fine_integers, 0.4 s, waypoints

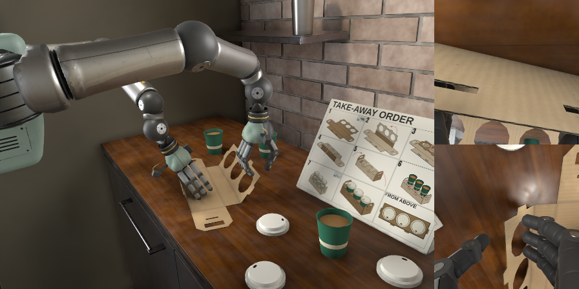R 661 -173 1004, -5 2 -100, -94 34 5, 41, tips 0 -31 145, 23 28 147, 0 28 146, -23 28 146. L 544 12 921, 42 -16 -90, 23 97 -6, 126, tips 0 76 145, 23 -75 146, 0 -74 146, -23 -74 146. Base. Camera 47 -909 1452, 51 78 -36, 82 -57 -8
66115,-17300,100397,17861,-25455,-689,4110,0,-3098,14493,2303,2778,14653,0,2782,14615,-2303,2795,14646,54419,1238,92126,2905,26754,-1553,12610,0,7643,14466,2303,-7502,14614,0,-7448,14649,-2303,-7401,14637,0,0,0

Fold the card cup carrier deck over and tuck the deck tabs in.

65698,-17027,99893,17880,-25426,-685,3959,0,-3046,14491,2303,2773,14624,0,2855,14689,-2303,2837,14678,54461,1391,90504,2917,26799,-1590,11812,0,5043,15166,2303,-4004,15313,0,-7442,14605,-2303,-7411,14629,0,0,-1
